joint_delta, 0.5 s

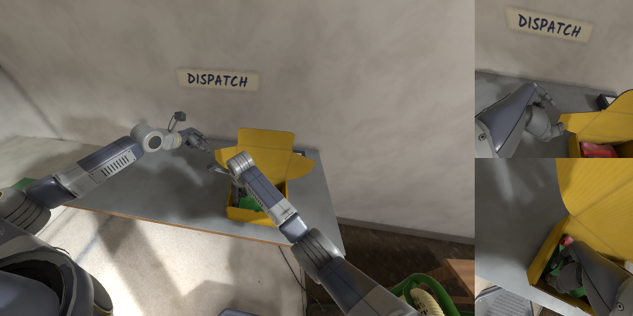R joints -19 51 -33 57 16 -94 48, 506 88 83, -42 2 -91, 91 -4 -42, 4, tips 15 33 124, 16 61 125, 7 43 74, -10 40 66, -22 39 59. L joints 62 79 -86 88 76 -38 62, 623 228 267, 24 -67 -71, -94 -34 0, 24, tips 15 -19 124, 15 -74 125, 6 -43 74, -9 -40 66, -21 -39 60. Torso joints 620. Base. Head 10 42. Camera 117 17 687, 73 13 -67, 17 -98 0

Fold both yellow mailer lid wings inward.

R508497489552481485497501t500500500m500500499r500500500l501500500 L500500500500500500500499t500500500i500500500m499500500r500500500l500500500 B500500500
